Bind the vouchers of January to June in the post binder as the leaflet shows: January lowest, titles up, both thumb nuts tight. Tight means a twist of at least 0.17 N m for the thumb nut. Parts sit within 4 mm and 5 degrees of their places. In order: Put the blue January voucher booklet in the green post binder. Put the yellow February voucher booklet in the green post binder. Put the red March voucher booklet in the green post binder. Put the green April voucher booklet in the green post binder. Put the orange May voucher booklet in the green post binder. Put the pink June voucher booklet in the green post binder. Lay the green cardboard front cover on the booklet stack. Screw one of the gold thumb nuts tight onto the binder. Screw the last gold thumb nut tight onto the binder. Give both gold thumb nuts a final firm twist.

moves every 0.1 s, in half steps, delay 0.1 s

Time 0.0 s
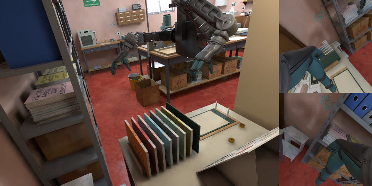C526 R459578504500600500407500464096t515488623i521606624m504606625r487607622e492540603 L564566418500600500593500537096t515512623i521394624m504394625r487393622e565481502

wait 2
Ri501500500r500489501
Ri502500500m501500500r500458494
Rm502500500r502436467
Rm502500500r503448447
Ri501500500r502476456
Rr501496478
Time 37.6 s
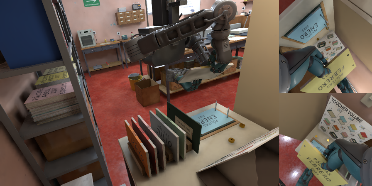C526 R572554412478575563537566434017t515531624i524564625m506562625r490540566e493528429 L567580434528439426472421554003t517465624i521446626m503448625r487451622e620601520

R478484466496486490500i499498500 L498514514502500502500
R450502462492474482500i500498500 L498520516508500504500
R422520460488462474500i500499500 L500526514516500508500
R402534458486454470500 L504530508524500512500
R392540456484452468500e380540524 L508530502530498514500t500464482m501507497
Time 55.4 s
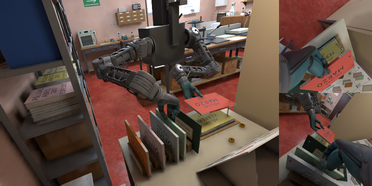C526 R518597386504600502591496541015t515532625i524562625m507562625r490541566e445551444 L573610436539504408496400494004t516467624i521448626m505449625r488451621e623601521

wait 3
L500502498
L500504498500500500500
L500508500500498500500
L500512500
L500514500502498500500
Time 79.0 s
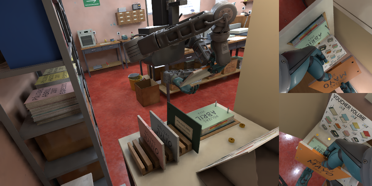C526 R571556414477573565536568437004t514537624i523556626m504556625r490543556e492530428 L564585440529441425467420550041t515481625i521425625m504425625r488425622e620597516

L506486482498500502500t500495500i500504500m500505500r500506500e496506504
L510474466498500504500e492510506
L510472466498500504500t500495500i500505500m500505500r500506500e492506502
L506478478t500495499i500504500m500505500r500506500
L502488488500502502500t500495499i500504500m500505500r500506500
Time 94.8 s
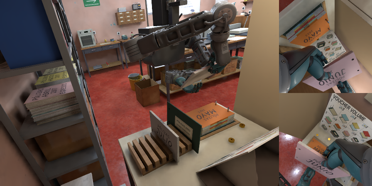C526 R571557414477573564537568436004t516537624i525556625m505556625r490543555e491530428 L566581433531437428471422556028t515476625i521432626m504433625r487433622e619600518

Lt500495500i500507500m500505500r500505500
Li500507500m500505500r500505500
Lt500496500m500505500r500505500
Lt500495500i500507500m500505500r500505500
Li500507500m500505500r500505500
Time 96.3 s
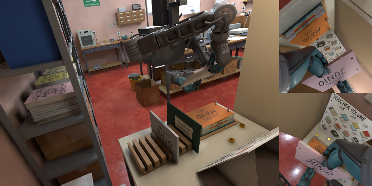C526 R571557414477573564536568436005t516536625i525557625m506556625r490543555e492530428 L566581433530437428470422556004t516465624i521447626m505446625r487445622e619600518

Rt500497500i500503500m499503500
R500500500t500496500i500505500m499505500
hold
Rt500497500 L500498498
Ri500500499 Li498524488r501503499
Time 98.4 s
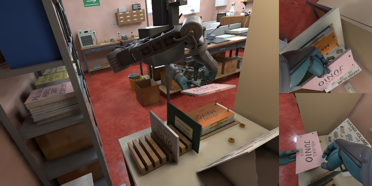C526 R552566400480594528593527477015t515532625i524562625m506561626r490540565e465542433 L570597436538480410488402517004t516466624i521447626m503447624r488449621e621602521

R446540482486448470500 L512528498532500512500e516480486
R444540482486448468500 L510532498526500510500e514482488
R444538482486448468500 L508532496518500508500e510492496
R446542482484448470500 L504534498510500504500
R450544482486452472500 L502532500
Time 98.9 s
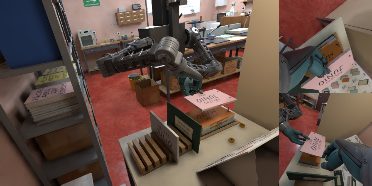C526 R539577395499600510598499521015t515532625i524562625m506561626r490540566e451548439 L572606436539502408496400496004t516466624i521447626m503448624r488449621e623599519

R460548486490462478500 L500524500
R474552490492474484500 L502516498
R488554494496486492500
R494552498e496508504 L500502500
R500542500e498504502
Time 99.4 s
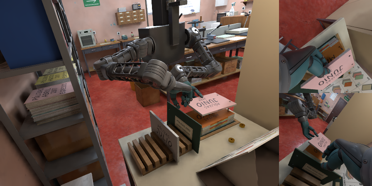C526 R533590392510599505591489541015t515532625i524562625m506561626r490540566e448552442 L573610436539502408496400496004t516466624i521447626m503448624r488449621e624600521

R500528500e498502502 Lt501463481m502507497r501503498
R500512500
hold
hold
hold
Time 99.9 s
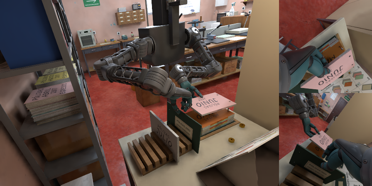C526 R533594393510599505591489541015t515532625i524562625m506561626r490540566e448552442 L572610436539502408496400496004t516466624i521447626m505447625r488449620e623600521

L500502500t500464481m500507497r500502499
L500504500
L500508500500498502500
L500512500500496502500
L498516500
L498516498500498500500
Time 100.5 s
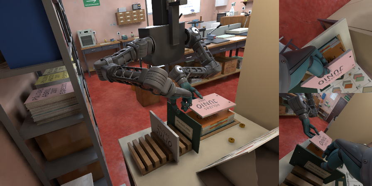C526 R533594393510599505591489541015t515532625i524562625m506561626r490540566e448552442 L572613436541503409497400495004t516466624i521447626m505447625r488448621e623601521

L498516498502498502500
L500514500
L500514500500498502500
L500514500
L500512500
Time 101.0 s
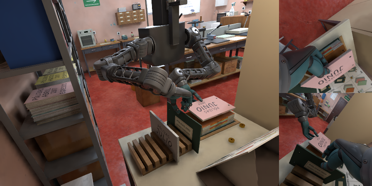C526 R533594393510599505591489541015t515532625i524562625m506561626r490540566e448552442 L572617436542505409499400494004t516466624i521447626m505447625r488448621e622602522

L500510500498500504500
L500506498496500510500
L502502498496498514500
L502502500494498518500
L500502500494498520500
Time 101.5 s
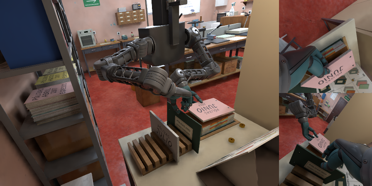C526 R533594392510599505591489541015t515532625i524562625m506561626r490540566e448552442 L572618435543506410508400497004t516466624i521447626m505447625r488448621e623604524

R502504500 L500500500498500518500
R502508500 L500500498504500516500
R504512502500500502500 L500500498514500512500
R504516502498500504500 L500500500522502508500
R504518502 L500502498528502504500
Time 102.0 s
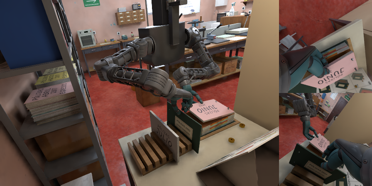C526 R534597393508600504591491541015t515532625i524562625m506561626r490540566e448553442 L572619435541521411521403487004t514466624i521448625m505446625r487445622e623605525

R504518502 L500502498530502504500
R502516502 L500502498528502504500t504463482i498522489r501507497e490484474
R500514500 L500504500526502504500e500476470
R500510500 L500506502520500502500e504476474
R500506500 L500506502514500502500
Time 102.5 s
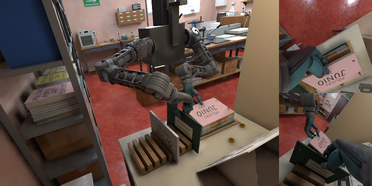C526 R534600393508600504591491541015t515532625i524562625m506561626r490540566e449554442 L572620435539540417523409467004t514466624i521448626m505446626r487444622e621600519

Le504490492
L500506502504500500500
Lt505463482r501509496
hold
Rt500506500i500495500m500494500 Lt503472489i498517492m500506497r501507497
L502504500502500502500t501490497i499506498m500502499r501502499
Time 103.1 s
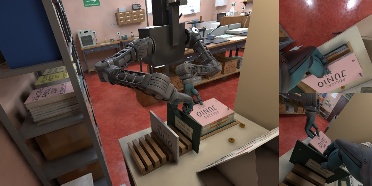C526 R534601393508600504591491541014t515532625i524562625m506561626r490540566e449554442 L572620435539543418523410464004t514466624i521448626m505446626r487444622e622598518

Rt500506500i500495500m500494500 L502502500504500502500t500501500i499499500m500499500r500499500e510490494
Rt500506500i500495500m500494500 L502498498506500502500t500503500i499497500m500496500r500497500e512482488
Rt500504500i500495500m500497499 L504494496508500504500t500504500i500494500m500495500r500495500e510482488
R500500500t500500499i500495500m500499499 L504490498510500506500t501515499i500482499m500484499r500486499
Rt501509497i499497499m499495497 L504488500510500506500t501515500i500479499m500477499r500483499e492502498
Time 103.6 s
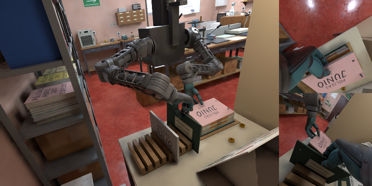C526 R534600393508600504591491541002t515538626i525555626m507555626r490540566e449554442 L573619435537548420526412460013t514470624i522443626m504442626r487439622e623595515

Rt502521492i497493496m499490495r500500498 L500490500512502506500t501509500i499484499m500479498r500486499
Rt503531486i496489494m499486493r500500497 L498494502512502506500i499494500m500485498r501493499
R500496500t504532485i497487494m499485492 L498498506510500504500t500499500m500490499
R500488500i497486494r500500497 L498502512506500502500t500499500i500499500m500494500
R500468500500500502500t504530486r500500497 L494500518i500499500m500501501r500501500
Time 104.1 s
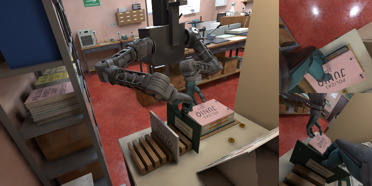C526 R534600393508600504591491541000t515540624i524554625m504554626r490540563e449554442 L572618437534557425529418451045t515481624i521425625m504417623r488423621e621595515

R500450500498500506500 L492496522498500500500m500507502r500502500
R502424500494500512500r500500497e508476492 L488488528494498498500i500501500m500508501
R502406500492500514500e512466488 L486482534490498494500m500506501
R502392500494500514500 L484478534486500492500
R502388500496502510500r500501498 L484478528482500490500
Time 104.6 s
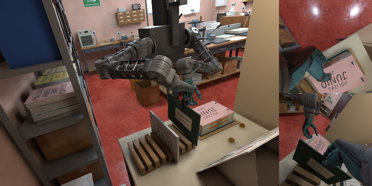C526 R534583393500600500591500541000t514540624i522555625m503553625r490540559e451548440 L570615443536552423527415455041t515481624i521426625m504425625r488424621e622597516

R506394502500506508500 L486478518476500486500
R512410504502510508500 L486482510472500482500
R522436510506522512500t503530485i498485493r500501499 L486482506470502480500
R534460516508534516500 L486482506468502480500
R542482520510542522500 L488482504468502480500
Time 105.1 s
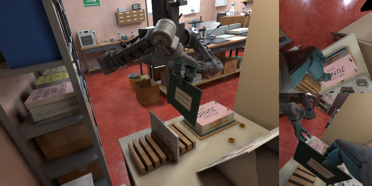C526 R537560395490599503595508530000t514540624i522555625m503553625r490542557e458542436 L566609447541527413514404477041t515481624i521426625m504425625r488424621e623595515

R546492520510546524500t503530486r500501499 L488484504470502480500
R546496520512548524500e532480486 L488484502470500480500e494490492
R546496520512548522500 L488484502468500482500e488502500
R546496522510548522500 L488484504468502482500e488512506
R546498522512548524500 L490484504470502480500e488516508
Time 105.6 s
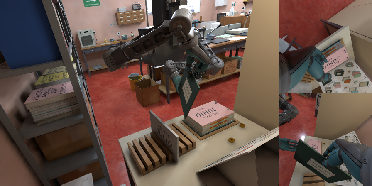C526 R548558401475595521596528491000t514540625i522554625m503553625r490543556e467538432 L563603447542493409496400505041t515481624i521426625m504425625r488424621e622594513

R546496520512548524500 L490484502470500480500e486514508
R544496518512548524500 L490482500468500480500e488514508
R544496520510548524500 L490482502468502480500e490514508
R544496520510550524500 L490484502470502480500e490514510
R544496520512550524500 L490482500470502480500e490514510
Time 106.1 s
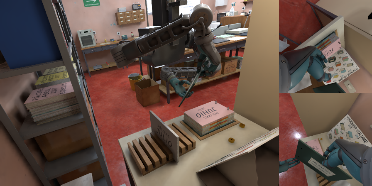C526 R560557407469585543575550457000t514539625i522554625m503553625r490543556e480533429 L560597448536461415478408533041t515481624i521426625m504425625r488425621e618597516

R542496520512548524500 L492480496472502482500e492514510
R540498520512544522500 L498478488478500486500e496512510
R536496518510540520500t502531485m502487493 L506474478484500490500e498510510
R526498512508532516500 L510472470e498512510
R518498508504520510500e520486502 L512472466e498514512
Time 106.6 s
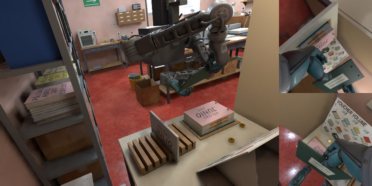C526 R570556413474573563542567439000t514539625i523554625m505553625r490543556e492530428 L559590445529441425467420550041t515481624i521426625m504425625r488424621e617601518

R508500504502510504500m499488494 L510478472498500500500e496512510
L508486482e498508508
L504494492e500504506
hold
hold
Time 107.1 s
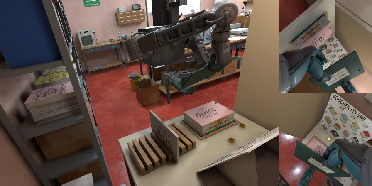C526 R572556413477572566536569437000t514539625i523553625m507553625r490543556e493528429 L561586440529440425467421551041t515481624i521426625m504425625r488424621e616602520

hold
L502500496498500498500t500496500i500504500m500505500r500504500e500504504
L506500490496502498500e502508508
L510500484494502496500t500496500i500504500m500505500r500504500e504508508
Ri498487495 L514496478492502494500t500496500i500504500m500505500r500504500e506504506
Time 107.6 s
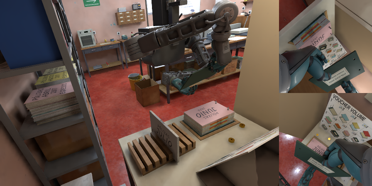C526 R572556413477572566536569437000t514539625i523553625m507553625r490543556e492528429 L562586439528438426467422553034t515478624i521429625m504429625r488428621e617604521

L514492476492502494500t500496500i500504500r500504501
L512490476r500504500
L508490482498500498500t500497500
L504492488498500500500t501488497i500506499m500504499
Lt500497500i500501500m500501500
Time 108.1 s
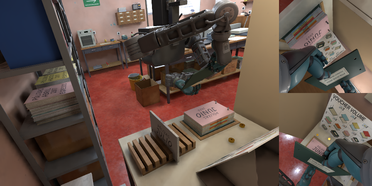C526 R572556413477572566536569437000t514539625i524553625m507554625r490543556e493528429 L565584433525434429464426556025t515473624i521434625m504434625r488433621e618602520

Lt500501500i500499500m500499500
hold
hold
L502498496t500497500i500503500m500505500r499504500
L502498494m500505500
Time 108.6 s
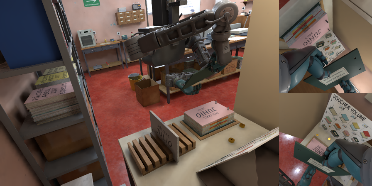C526 R572556413477572566536569437000t514539625i524553625m507554625r490543556e493528429 L565584433525434429465426557024t515472624i521434625m504434625r488433621e618602520

L502498494i500504500r500504500
L500496498t500497500i500504500m500505500r500504500
Li500504500r500504500
Lt499498500i500504500m500505500r500504500
Rt503531485 L500498500t499497500i500504500m500505500r500504500
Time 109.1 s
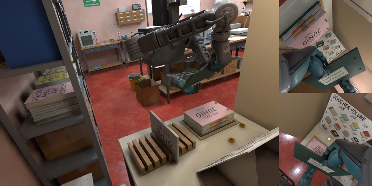C526 R572556413477572566536569437000t514539625i524553625m507554625r490543556e493528429 L565583432525434429465426557011t516467624i521440625m504442625r487440621e618602520

Li500504500m500505500r500504500
L500500500t500497500i500504500m500505500r500504500
Lt500497500i500504500m500504500r500504500
Lt500501500i500504500m500500499r500504500
Li500504500m500499499r500504500
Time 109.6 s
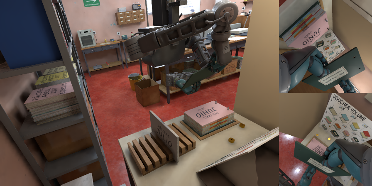C526 R572556413477572566536569437000t515539625i524553625m507554625r490543556e493528429 L565583432525434429465426557004t515465624i521446625m504447626r487446622e618602520

Lt502487496i500506498m500505498
Lt503473489i499512494m500509497r501504498
Rt502524490i497491496m498490496 Lt505463482i499518490m500512495r501506497
Rt500509498i499497499m499497499 Lm501511494
Rt500499500i500501500m500501500 Li499519490m501512494r501505498
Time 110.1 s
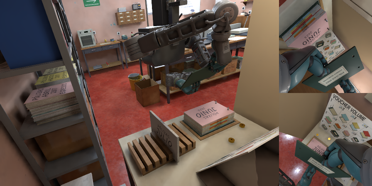C526 R572556413477572566536569437000t515539625i523554625m506553626r490543556e493528429 L565583432525434429465426557000t515462623i520448625m503449625r487449621e618602520

Rt499497500i501502500m501504500 Li500521489
Rt499496499i500504499m501506499 Lt504467483
Rt499484499i500514500m500517500r500498504 Lt503467483r500502499
Rt500484499i500519499m500516500r500499505
Rt500488499i500519498r500499505
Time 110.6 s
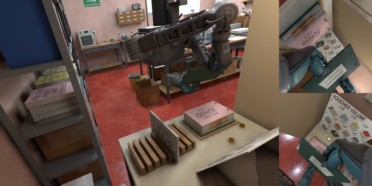C526 R572556413477572566536569437021t515529625i524564626m507564625r490542558e493528429 L565583432525434429465426557000t516462624i520447625m502450625r488451620e618602520

Rt500496500i499512498r500499506
Ri499501500m499501500r500499505
Ri500495501r500499504 Lt502466483m503511494r500500501
Ri500493502
R500496498
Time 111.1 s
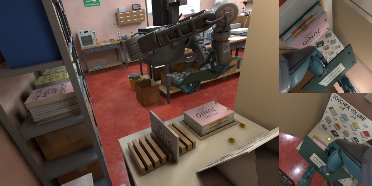C526 R572556413477572566536569437038t515521625i524575625m506572625r490540565e493528429 L565583432525434429465425557000t516462624i520447625m504450625r488451621e618602520

R504488490 Lr501502500
R508480482 L500500502
R510472474i500499499e528478504 L498506506
R512468468500498500500e530466510 L496514512502500500500t500467482m499511493r500502499
R514472468498490496500e530468510 L498520516508500506500
